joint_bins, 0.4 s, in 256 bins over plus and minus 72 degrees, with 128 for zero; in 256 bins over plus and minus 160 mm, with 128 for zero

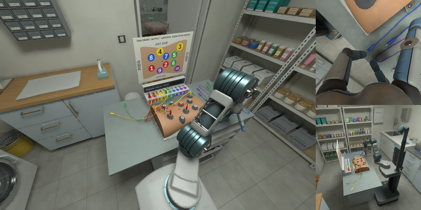R joints 40 34 22 100 0 58 10, 295 -485 952, 0 0 -100, 11 -99 0, 20, tips 0 -20 157, 124 0 138, 0 19 157, -124 0 138. Torso joints 596. Base. Camera 14 133 1570, 65 -27 -71, -38 -93 0

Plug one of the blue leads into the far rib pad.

126 128 137 131 129 115 130 31 128 128 128 128 128 128 128 128 128 128 128 128 128 128 128 128
